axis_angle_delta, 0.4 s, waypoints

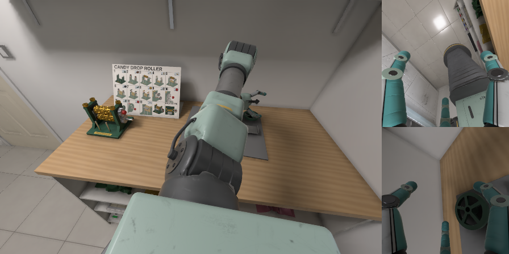R -203 -849 111, -79 -46 -40, 35 20 -91, 121, tips 0 -69 147, 59 34 147, -59 34 147. L 452 11 433, 0 0 -100, 0 -100 0, 142, tips 0 82 147, 71 -41 147, -71 -41 147. Base. Head -80 42. Camera 38 -86 583, 13 -73 -67, -98 -18 0

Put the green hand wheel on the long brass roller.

right position: 0.1 -0.4 -3.6; rotation: -0.24 0.59 0.77 3.3; gripper: 12.2; thumb: 0.0 0.0 0.0; index: 0.1 0.1 0.1; middle: -0.1 0.1 0.1
left position: 0.0 0.0 0.0
base: 0.0 0.0 0.0
head: 0.1 0.0
